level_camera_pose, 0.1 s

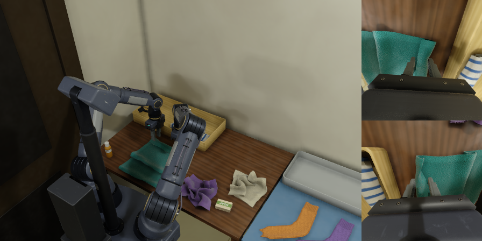R -67 1310 1417, -5 100 -7, -57 -9 -82, 34. L -200 1311 1509, -5 100 -7, 57 8 82, 34. Base. Camera 1376, -3 63 78, 100 5 0
R483828604495600493443491418034 L450828627495600493557508582034 B500500500

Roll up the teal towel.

R483828605495600493443491418028 L450829627495600492557509582028
